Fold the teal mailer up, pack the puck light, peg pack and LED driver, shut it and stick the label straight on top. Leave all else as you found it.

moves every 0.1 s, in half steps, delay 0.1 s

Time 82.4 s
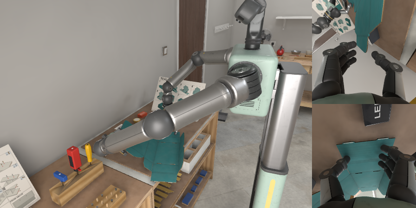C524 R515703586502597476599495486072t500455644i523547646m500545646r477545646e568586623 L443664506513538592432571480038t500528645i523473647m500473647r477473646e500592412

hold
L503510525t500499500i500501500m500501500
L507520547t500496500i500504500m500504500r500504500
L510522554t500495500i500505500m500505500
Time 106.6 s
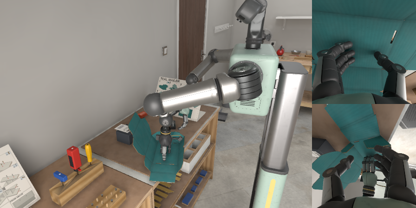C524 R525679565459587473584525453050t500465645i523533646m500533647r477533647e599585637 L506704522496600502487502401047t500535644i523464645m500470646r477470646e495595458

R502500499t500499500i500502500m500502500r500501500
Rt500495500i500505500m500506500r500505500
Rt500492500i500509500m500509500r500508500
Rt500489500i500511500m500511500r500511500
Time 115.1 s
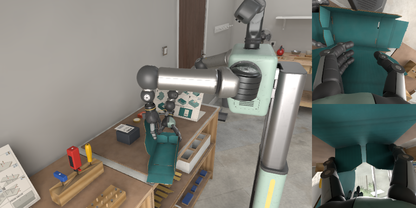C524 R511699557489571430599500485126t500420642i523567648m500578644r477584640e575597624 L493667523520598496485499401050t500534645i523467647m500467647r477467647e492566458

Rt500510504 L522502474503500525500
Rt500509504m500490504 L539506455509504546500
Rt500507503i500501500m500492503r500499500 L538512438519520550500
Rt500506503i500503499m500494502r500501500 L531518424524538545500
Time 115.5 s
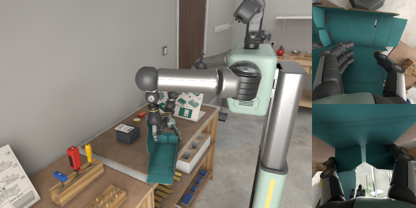C524 R511699557489571430599500485126t500419642i523567648m500578644r477583640e576597624 L496668516502600500481500402050t500534645i523467647m500467647r477467647e491566452

Rt500505502r500502499 L519518420524556529500
Ri500503499r500502499 L507518418522568517500
Rt500504502i500501500r500502499 L503520418521570511500
Rt500505502r500501500 L500520423521568509500
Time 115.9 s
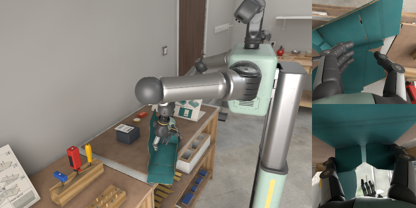C524 R511699557489571430599500485126t500419642i523570647m500579644r477585639e575597624 L499672499486597521441509420050t500534645i523467647m500467647r477467647e493568424

Rt500506503i500497501m500492503r500497502 L495520431520566512500
Rt500510504i500496501m500489504r500499500 L484526453520566514500
Rt500511505i500494501m500488504r500497501 L470532471521570516500
L456538487524576517500
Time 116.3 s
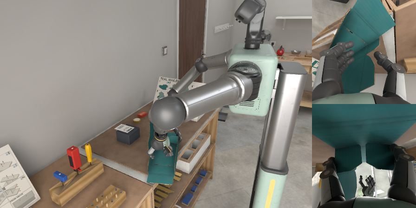C524 R511699557489571430599500485126t500419642i523569648m500578644r477585639e575597624 L496678487493591541409511460050t500534645i523467647m500467647r477467647e506573394

Rt500513506i500494502m500488505r500496502 L446544499524578519500
L457550506519562516500
Rt500511505i500496502 L476556511512540510500
Rt500509504i500497501m500490504r500498501 L496556517506518504500
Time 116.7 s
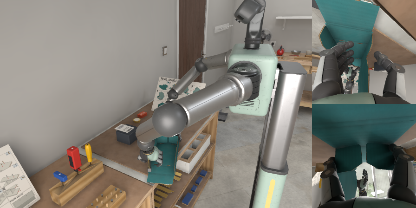C524 R511699557489571430599500485126t500420642i523567648m500579644r477584640e575597624 L486688487507584554400501510050t500534645i523467647m500467647r477467647e508578393

Rt500507503i500498500m500492503 L508554521
Rt500506503i500499500m500493503r500499501 L517538528
Rr500501500 L526518533
Rt500505503i500501500 L539504528498500501500
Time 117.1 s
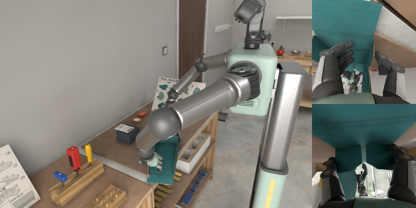C524 R511699557489571430599500485126t500419642i523567648m500579644r477584640e575597624 L488698492508583555401500515050t500534645i523467647m500467647r477467647e504585400

Rt500505502r500501499 L551500517496500501500
Rt500504502i500502500r500501499 L554498513492498507500
Rt500503501i500502499r500502499 L555498522487496511500t500499500
Rt500498499i500509496m500503498r500493505 L543496535484494515500
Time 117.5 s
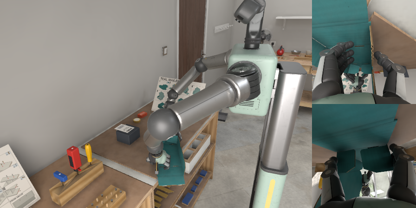C524 R511700557490571430599500485126t500422644i523569648m500574646r477585639e575597624 L498699496505586551401498514051t500535645i523467647m500467647r477467647e503587402

Rm500505498 L529496547482494515500
Rm500506498 L519498555484494515500
Ri500503499m500504499 L513500557487494516500e468508585
Rm500501500 L510500548490496512500
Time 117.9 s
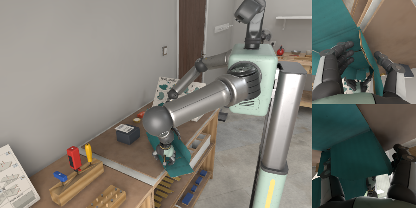C524 R511700557489571430599500485126t500419642i523577644m500579644r477579643e575597624 L504699506493591542401488509050t500535645i523467647m500467647r477467647e499589412

R502498499m500498500r500499501 L504498533494498507500
L503498518
Rm500499500 L502498506
Rr500498501 L502480495i500499500
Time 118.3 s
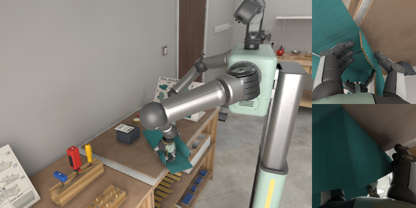C524 R511700557489571430599500485126t500420642i523578644m500578644r477579644e575597624 L504699513488591539402484508050t500535645i523468647m500467647r477467647e496590422

L503454490
Rt500501500 L503436486
L507430484
L506450489501500502500
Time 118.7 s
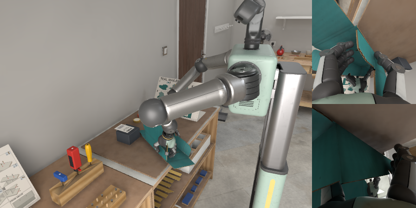C524 R511700557489571430599500485126t500420643i523578644m500578644r477578644e575597624 L505688510488591539402484508050t500535645i523467647m500467647r477467647e495585419

L502478495
Rr500501500
hold
hold
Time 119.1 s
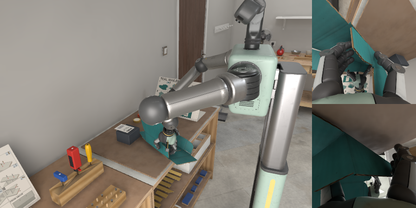C524 R511700557489571430599500485126t500421642i523578644m500578644r477579644e576597624 L505684510488591539402484508050t500535645i523467647m500467647r477467647e496582417

Rr500499500
Rr500498500
L503498497
hold
Rt500499501
hold
L501496497500500500500
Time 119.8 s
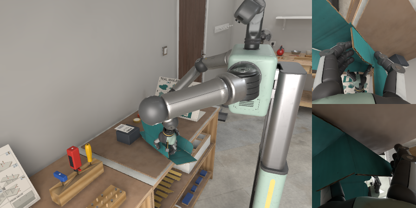C524 R511700557489571430599500485126t500420642i523578644m500578644r477578644e576597624 L505684509488591539402484508050t500535645i523467647m500467647r477467647e496582416

hold
R507492502t500508503i500499501m500498502r500500501 L500504496
R520474507t500511502i500496503m500494503r500496503 L500516489e501502497
R530456512t500514501i500492502m500491502r500493502 L497528482
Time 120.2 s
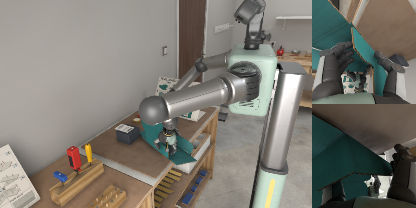C524 R511699557489571430599500485126t500420644i523578644m500578644r477578644e576597625 L505684509488591539402484508050t500535645i523467647m500467647r477467647e496582416

R533442513i500489502m500489502r500489502 L497530480
R528434511500498500500t500502499i500489500m500489500r500489500 L498530479
R521426509t500502500i500490500m500489500r500489500 L497526482
R515432505509492501500t500504500i500490500m500489500r500489500 L498528479
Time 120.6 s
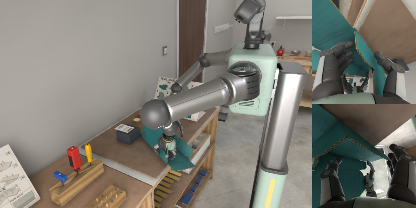C524 R518685560489571430599500485113t500433645i523565647m500564647r477565647e586587632 L504691505488591539402484508050t500535645i523467647m500467647r477467647e498585413

R508456499529478504500t500507500i500489500m500489500r500489500 L500526478
R502476495545468506500t500508500i500488500m500489500r500489500 L503522473
R502484493552464506500t500508500i500489500m500489500r500489500 L510512464
R502488493552464506500t500508500i500489500m500489500r500488500e417446457 L516500458500496500500
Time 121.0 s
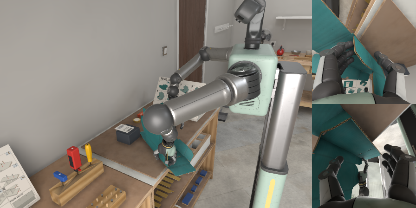C524 R520677561495583444600505499096t500439645i523554647m500553647r477554647e581579631 L504697500488591539402484508050t500535645i523467647m500467647r477467647e499587410

R502488493552464508500t500508500i500489500m500489500r500488500e415444445 L526496449500488500500e530510445
R502490495552464508500t500509500i500488500m500488500r500488500 L530492444500478500500e540514436
R504490494552464506500t500510500i500488500m500488500r500488500 L530490444500474500500e536504443
R502492495545470504500t500511500i500489500m500490500r500490500 L526482449501474502500e531494452
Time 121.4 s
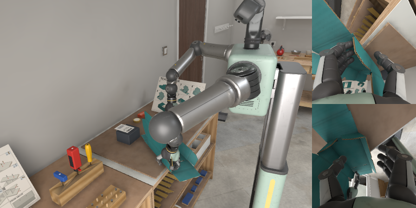C524 R520676561501598479596505528075t500447645i523541647m500540647r477540647e564567621 L508696490485591537401484499050t500535645i523467647m500467647r477467647e506589398

R501494497525484503500t500511500i500495500m500495500r500495500 L521468460501472502500
Rt500510500i500496500m500497500r500496500 L515462473500474500500
Rt500510500 L509476490500486500500
Rt500510500 L505492502
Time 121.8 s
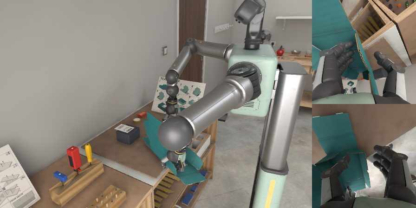C524 R520674560500600500591500541055t500458646i523532647m500532647r477532647e555563611 L512691480477591534404484479050t500535645i523467647m500467647r477467647e512587389

Rt500510498i500494499m500494499r500494499
Rt500501500i500499500m500499500r500499500
Rt500502500r500501500
Ri500502500m500502500
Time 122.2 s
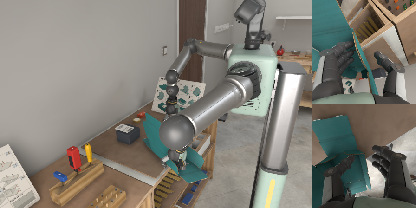C524 R520675561500600500591500541042t500468645i523528646m500528647r477528646e555563611 L512690480477591534404484477050t500535645i523467647m500467647r477467647e512587389

R504498500
R504498500
hold
hold
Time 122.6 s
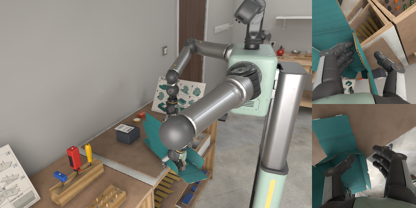C524 R520674560500600500591500541044t500468645i523530646m500530647r477530647e555563611 L512690480477591534404484477050t500535645i523467647m500467647r477467647e512587389

R528518478491496521500
R556534455479492540500
R569538446476490548500
R563538448475492546500e585588566
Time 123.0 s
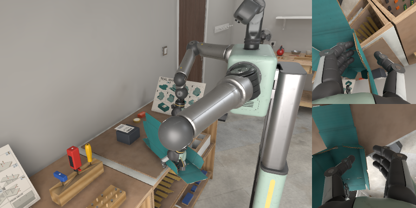C524 R526679554482598490587521544044t500468645i523530646m500530647r477530647e561567618 L512690480477591534404484477050t500535645i523467647m500467647r477467647e512587389

R539542457482496532500e573596545
R514546469490498519500
R496550472495500510500
R484552474
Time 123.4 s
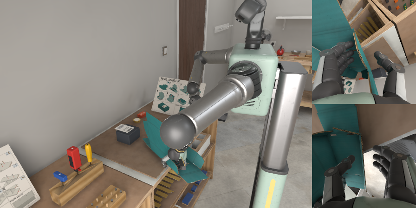C524 R532689545463590479579543544044t500468645i523530646m500530647r477530647e573585626 L513690480477591534404484477050t500535645i523467647m500467647r477467647e512586389

R483544479
R485534484
R493518492
hold
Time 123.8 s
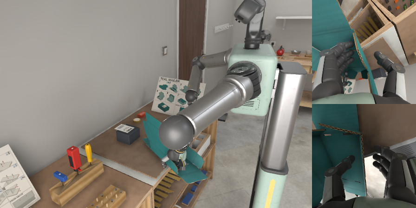C524 R528698541462590479579544543044t500468645i523530646m500530647r477530647e570594622 L512690480477591534404484478050t500535645i523467647m500467647r477467647e512586389

L502498499
hold
hold
hold
hold
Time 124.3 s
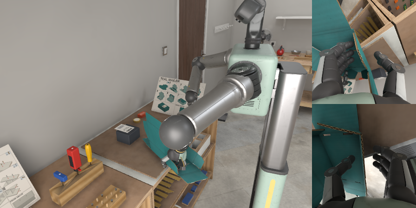C524 R528698541461590479579544543044t500468645i523530646m500530647r477530647e570594621 L512690480477591534404484477050t500535645i523467647m500467647r477467647e512586389

R501498502
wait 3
Rt500504500i500497500m500497500r500497500
Rt500506500i500495500m500495500r500495500
hold
Rt500506500i500495500m500495500r500495500
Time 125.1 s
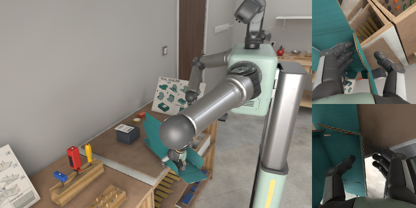C524 R528698541461590479579544543040t500470645i523528646m500528647r477528647e570594621 L512690480477591534404484477050t500535645i523467647m500467647r477467647e512586389

Rt500506500i500495500m500495500r500495500
Rt500506500m500495500r500495500
Rt500506500i500495500m500495500r500495500
Rt500506500i500495500m500495500r500495500
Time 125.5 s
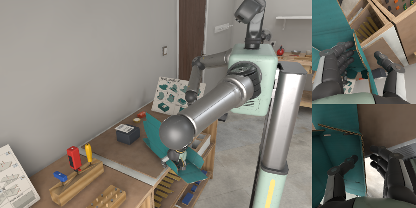C524 R528698541461590479579544543027t500477645i523522646m500522647r477522647e570594621 L512690480477591534404484477050t500535645i523467647m500467647r477467647e512586389

Rt500506500m500495500r500495500
Rt500506500i500495500m500495500r500495500
Rt500506500i500495500m500495500r500495500
Rt500506500m500495500r500495500
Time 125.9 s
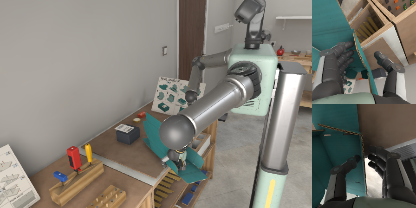C524 R528698541461590479579544543016t500483645i523517646m500517647r477517647e570594621 L512690480477591534404484477050t500535645i523467647m500467647r477467647e512586389

Rt500506500i500495500m500495500r500495500
Rt500506500i500495500m500495500r500495500
Rt500506499i500495500m500495500r500495500
Rt500505499i500495500m500495500r500495500
